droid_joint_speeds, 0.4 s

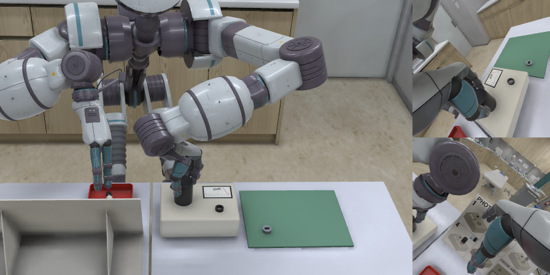R joints 109 58 -50 136 65 -102 66, 610 -198 987, 0 0 -100, 100 0 0, 119, tips 21 -14 152, 30 130 154, 6 130 155. L joints 142 21 -107 106 122 -106 -147, 582 29 867, -1 -1 -100, 67 -74 0, 44, tips 22 -23 153, 30 -88 155, 5 -88 154. Torso joints 277. Camera 1825 -280 1935, -78 23 -58, 25 97 5

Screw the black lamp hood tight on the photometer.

[0.00, 0.01, 0.00, 0.00, 0.00, 0.01, 0.00, 0.00, 0.000, 0.000, 0.000, 0.000, 0.000, 0.000, 0.000, 0.000, 0.000, 0.00, -0.02, 0.01, 0.04, -0.11, -0.04, -0.16, 0.75, 0.000, 0.000, 0.000, 0.000, 0.000, 0.000, 0.000, 0.000, 0.000, 0.000]
